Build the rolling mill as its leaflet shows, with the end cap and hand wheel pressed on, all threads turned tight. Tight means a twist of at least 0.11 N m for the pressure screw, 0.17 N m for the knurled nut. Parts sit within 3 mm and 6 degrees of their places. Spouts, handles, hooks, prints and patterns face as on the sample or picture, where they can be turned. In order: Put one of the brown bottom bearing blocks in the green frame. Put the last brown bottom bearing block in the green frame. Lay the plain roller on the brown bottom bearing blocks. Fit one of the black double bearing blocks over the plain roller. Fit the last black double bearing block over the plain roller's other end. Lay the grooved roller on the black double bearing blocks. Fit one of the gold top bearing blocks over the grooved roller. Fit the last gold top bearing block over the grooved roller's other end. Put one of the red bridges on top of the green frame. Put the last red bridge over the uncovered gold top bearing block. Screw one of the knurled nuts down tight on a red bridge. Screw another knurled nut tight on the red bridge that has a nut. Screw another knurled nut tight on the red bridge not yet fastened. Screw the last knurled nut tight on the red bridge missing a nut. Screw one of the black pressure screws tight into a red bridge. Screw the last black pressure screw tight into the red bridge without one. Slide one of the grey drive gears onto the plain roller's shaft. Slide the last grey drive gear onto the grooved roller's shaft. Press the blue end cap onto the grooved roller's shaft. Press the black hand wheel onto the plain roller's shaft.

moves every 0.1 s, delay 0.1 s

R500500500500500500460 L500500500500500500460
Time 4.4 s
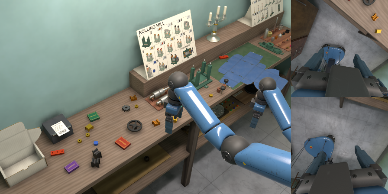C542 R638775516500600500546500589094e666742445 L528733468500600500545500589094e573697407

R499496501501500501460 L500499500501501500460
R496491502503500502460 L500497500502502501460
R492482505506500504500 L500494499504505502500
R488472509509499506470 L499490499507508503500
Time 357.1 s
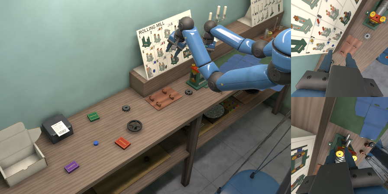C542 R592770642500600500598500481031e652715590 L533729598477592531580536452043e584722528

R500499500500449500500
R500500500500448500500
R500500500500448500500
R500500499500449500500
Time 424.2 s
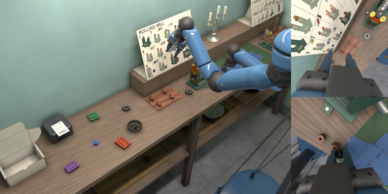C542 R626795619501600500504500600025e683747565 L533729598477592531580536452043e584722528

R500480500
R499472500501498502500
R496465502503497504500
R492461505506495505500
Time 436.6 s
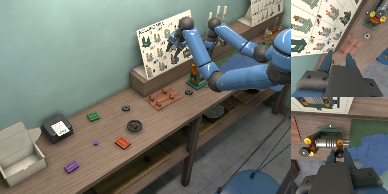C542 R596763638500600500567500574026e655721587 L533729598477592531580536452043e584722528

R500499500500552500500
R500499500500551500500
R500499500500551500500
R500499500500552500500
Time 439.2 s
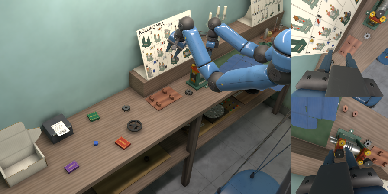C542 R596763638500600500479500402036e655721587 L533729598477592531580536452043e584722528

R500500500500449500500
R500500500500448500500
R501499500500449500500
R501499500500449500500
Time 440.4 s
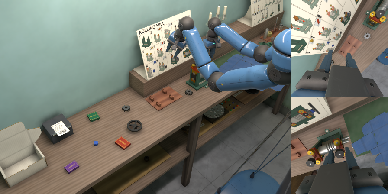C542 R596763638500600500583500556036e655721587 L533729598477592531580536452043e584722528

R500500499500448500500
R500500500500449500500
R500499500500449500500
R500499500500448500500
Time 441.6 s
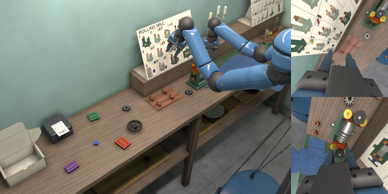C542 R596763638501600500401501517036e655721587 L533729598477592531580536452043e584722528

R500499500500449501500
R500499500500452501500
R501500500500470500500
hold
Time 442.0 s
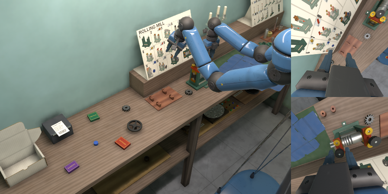C542 R596763638500600500417500444036e655721587 L533729598477592531580536452043e584722528

hold
hold
R500499499500500500463
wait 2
R500500500
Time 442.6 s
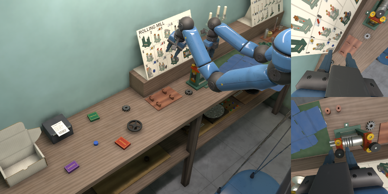C542 R596763638500600500422500437036e655721587 L533729598477592531580536452043e584722528

hold
hold
R500500500500512500500
R500500500500533500500
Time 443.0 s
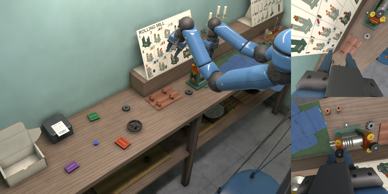C542 R596763638500600500422500437025e655721587 L533729598477592531580536452043e584722528

R500500500500547500500
R500500500500551500500
R500500500500551500500
R500500500500551500500
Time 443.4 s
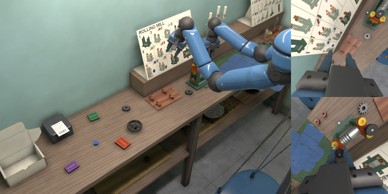C542 R596763638500600500400500495025e655721587 L533729598477592531580536452043e584722528

R500500500500551500500
R500500500500551500500
R500500500500551500500
R500500500500552499500
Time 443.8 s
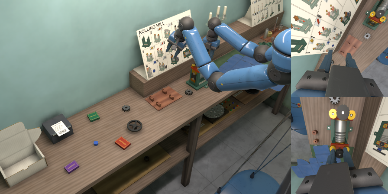C542 R596763638500600500425500567025e655721587 L533729598477592531580536452043e584722528

R500500500500552499500
R501500500500551500500
R501500500500551500500
R500500500500552499500
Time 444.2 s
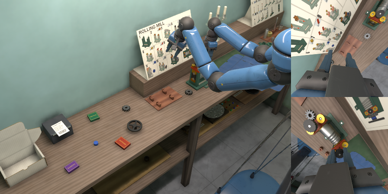C542 R596763638500600500495500600025e655721587 L533729598477592531580536452043e584722528

R500500500500552500500
R500499500500551500500
R500499500500551500500
R500499500500551500500
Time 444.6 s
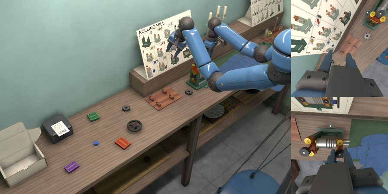C542 R596763638500600500568500574025e655721587 L533729598477592531580536452043e584722528

R500499500500552500500
R500499499500552500500
R500499499500551500500
R500499500500551500500
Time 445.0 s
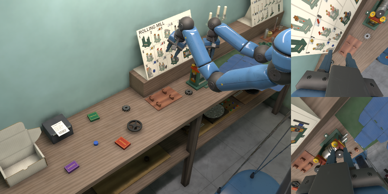C542 R596763638500600500600500504025e655721587 L533729598477592531580536452043e584722528

R500499500500552500500
R500499500500552500500
R500499500500551500500
R500499500500551500500
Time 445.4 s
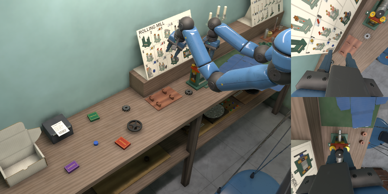C542 R596763638500600500573500431025e655721587 L533729598477592531580536452043e584722528

R500499500500551500500
R500499500500551500500
R500499500500552500500
R500499500500552500500
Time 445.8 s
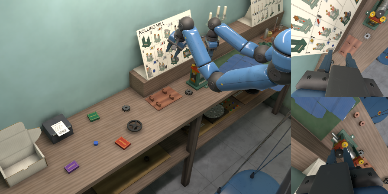C542 R596763638500600500503500400025e655721587 L533729598477592531580536452043e584722528

R500499500500540500500
R500499500500518500500
R500499500500504500500
hold
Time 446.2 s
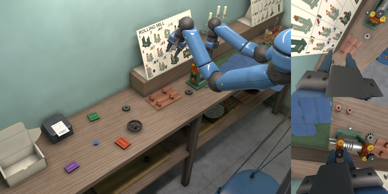C542 R596763638500600500450500414025e655721587 L533729598477592531580536452043e584722528

hold
R500499500500500500512
hold
hold
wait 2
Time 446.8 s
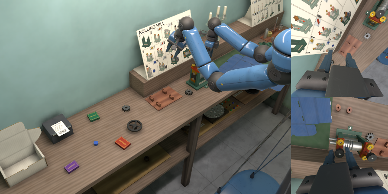C542 R596763638500600500449500414037e655721587 L533729598477592531580536452043e584722528

hold
R501500499500488500500
R501500499500467500500
R500500500500454500500
R500499500500450500500
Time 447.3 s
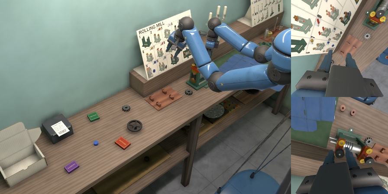C542 R596763638500600500471500404037e655721587 L533729598477592531580536452043e584722528

R500499500500449500500
R500500500500448500500
R500500500500448500500
R500499499500449500500
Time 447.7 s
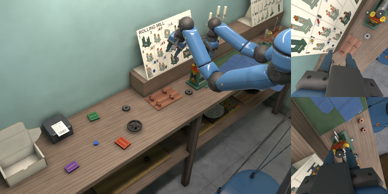C542 R596763638500600500547500412037e655721587 L533729598477592531580536452043e584722528

R500499499500449500500
R501500500500449500500
R501500500500449500500
R500500500500449500500
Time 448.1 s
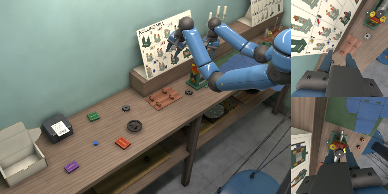C542 R596763638500600500596500471037e655721587 L533729598477592531580536452043e584722528

R500500500500448499500
R500499500500448499500
R500499499500449500500
R500500499500449500500
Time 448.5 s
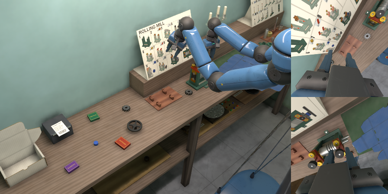C542 R596763638500600500588499548037e655721587 L533729598477592531580536452043e584722528

R500500500500449500500
R500499500500449500500
R501499500500449500500
R501500500500449500500
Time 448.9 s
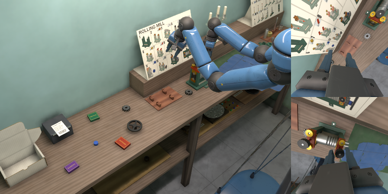C542 R596763638500600500528500596037e655721587 L533729598477592531580536452043e584722528

R500500500500449500500
R500500500500449500500
R500499500500448500500
R500499499500448500500
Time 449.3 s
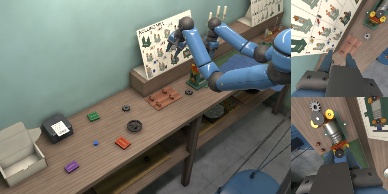C542 R596763638500600500452500588037e655721587 L533729598477592531580536452043e584722528

R500499499500449500500
R500500500500449500500
R501500500500449500500
R501499500500449500500
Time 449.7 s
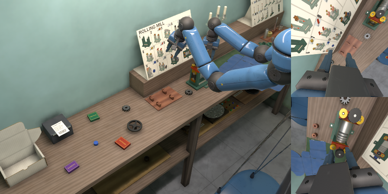C542 R596763638500600500404500527037e655721587 L533729598477592531580536452043e584722528

R500500500500449500500
R500500500500448500500
R500499499500460500500
R500499499500482500500
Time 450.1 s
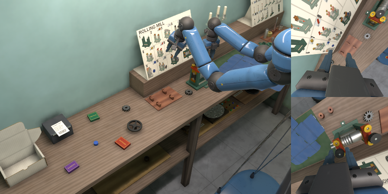C542 R596763638500600500413500451037e655721587 L533729598477592531580536452043e584722528

hold
hold
R500500500500500500463
hold
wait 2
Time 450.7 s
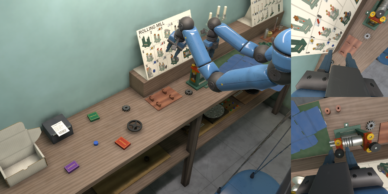C542 R596763638500600500422500437037e655721587 L533729598477592531580536452043e584722528

hold
hold
R500499500500504500500
R500499500500522500500
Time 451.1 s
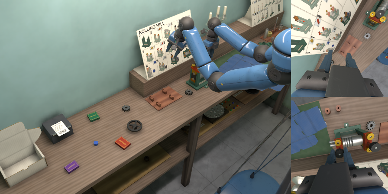C542 R596763638500600500422500437026e655721587 L533729598477592531580536452043e584722528

R500499500500541500500
R500499500500549500500
R500499500500551500500
R500499500501552500500
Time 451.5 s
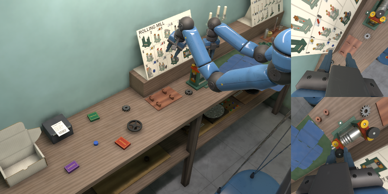C542 R596763638500600500401500485026e655721587 L533729598477592531580536452043e584722528

R500499500501551500500
R500499500500551500500
R500499500500551500500
R500499500500551500500
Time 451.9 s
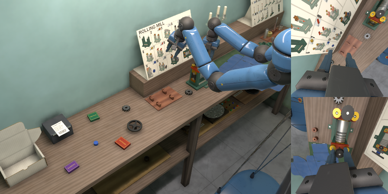C542 R596763638500600500420500559026e655721587 L533729598477592531580536452043e584722528

R500499500500552500500
R500499500500552500500
R500499500500551500500
R500499500500551500500
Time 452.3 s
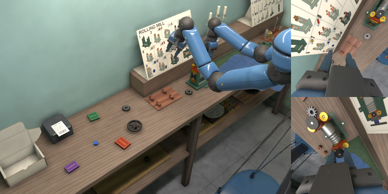C542 R596763638500600500486500599026e655721587 L533729598477592531580536452043e584722528

R500499500500551500500
R500499500500551500500
R500499500500552500500
R500499500500552500500
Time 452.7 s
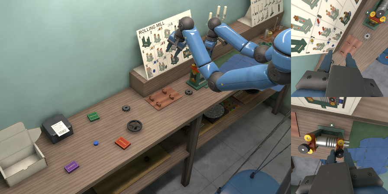C542 R596763638500600500560500580026e655721587 L533729598477592531580536452043e584722528

R500499500500551500500
R500499500500551500500
R500499500500551500500
R500499500500551500500
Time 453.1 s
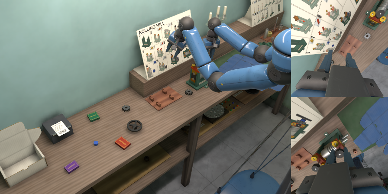C542 R596763638500600500599500514026e655721587 L533729598477592531580536452043e584722528

R500499500500552500500
R500499500500552500500
R500499500500551500500
R500499500500551500500
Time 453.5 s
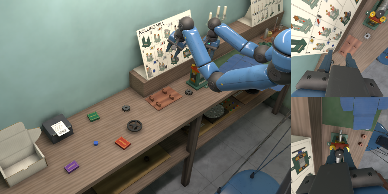C542 R596763638500600500579500439026e655721587 L533729598477592531580536452043e584722528

R500499500500551500500
R500499500500551500500
R500499500500552500500
R500499500500552500500
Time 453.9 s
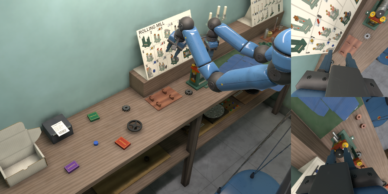C542 R596763638500600500513500401026e655721587 L533729598477592531580536452043e584722528

R500499500500548500500
R500498500500529500500
R500498500500510500500
hold
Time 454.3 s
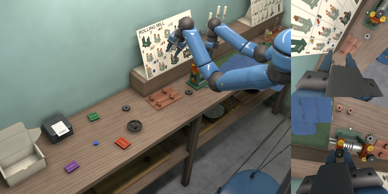C542 R596763638500600500451500413026e655721587 L533729598477592531580536452043e584722528

hold
R500498500500499500510
hold
hold
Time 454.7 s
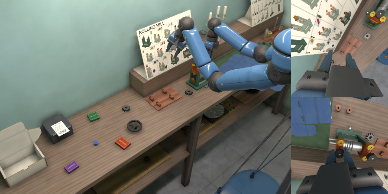C542 R596763638500600500450500414026e655721587 L533729598477592531580536452043e584722528

hold
hold
R501500499
R501501499500497500500
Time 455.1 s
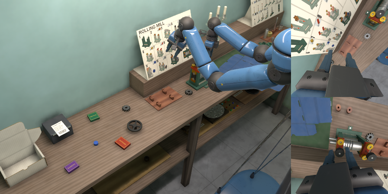C542 R596763638500600500450500413036e655721587 L533729598477592531580536452043e584722528

R501501499500478500500
R500500499500459500500
R500499500500451500500
R500499500500449500500
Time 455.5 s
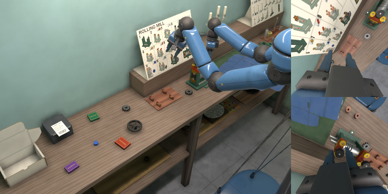C542 R596763638500600500490500401036e655721587 L533729598477592531580536452043e584722528

R501500500500448500500
R501500500500448500500
R500500500500449500500
R500499499500449500500
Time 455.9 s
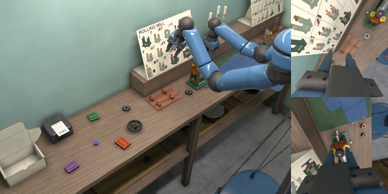C542 R596763638500600500564500423036e655721587 L533729598477592531580536452043e584722528

R500499499500449500500
R500500500500449500500
R500500500500449499500
R500499500500448499500
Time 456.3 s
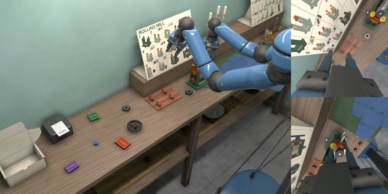C542 R596763638500600500600500491036e655721587 L533729598477592531580536452043e584722528

R500499500499448500500
R501500500499449500500
R501500500500449500500
R500500499500449500500
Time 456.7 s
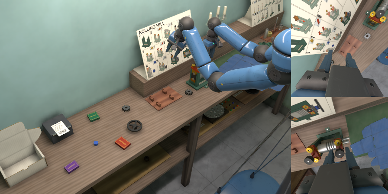C542 R596763638500600500577500564036e655721587 L533729598477592531580536452043e584722528

R500499499500449500500
R500499500500449500500
R500500500500448500500
R500500500500448500500
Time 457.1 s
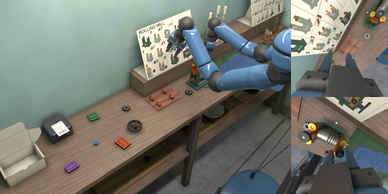C542 R596763638500600500508500600036e655721587 L533729598477592531580536452043e584722528

R501500500500449500500
R501500500500449500500
R500499499500449500500
R500499499500449500500
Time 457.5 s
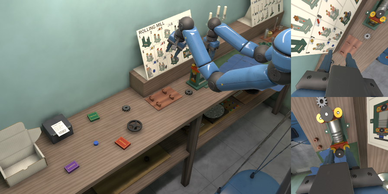C542 R596763638500600500435500576036e655721587 L533729598477592531580536452043e584722528

R500499500500448500500
R500500500500448500500
R500500500500449500500
R500500500500449500500
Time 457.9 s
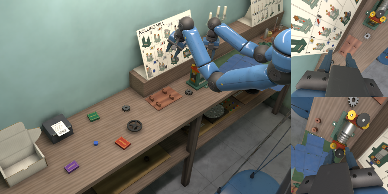C542 R596763638500600500400500507036e655721587 L533729598477592531580536452043e584722528

R500499500500449500500
R501499500500452500500
R501499500500470500500
hold
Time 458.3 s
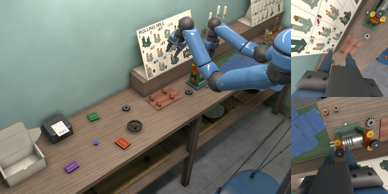C542 R596763638500600500420501439036e655721587 L533729598477592531580536452043e584722528

hold
R500500499
R500500499500500500495
hold
R500499500500500500495
hold
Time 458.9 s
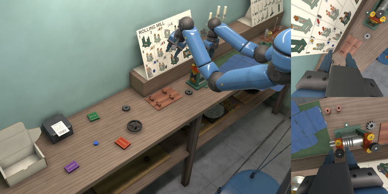C542 R596763638500600500423501437036e655721587 L533729598477592531580536452043e584722528

hold
R500500500500500500495
hold
R500500500500500500495
hold
R500499500500500500495
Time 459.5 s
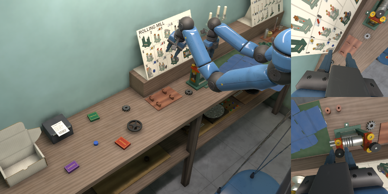C542 R596763638501600500423501437027e655721587 L533729598477592531580536452043e584722528

hold
R501500499500500500495
R501500499
hold
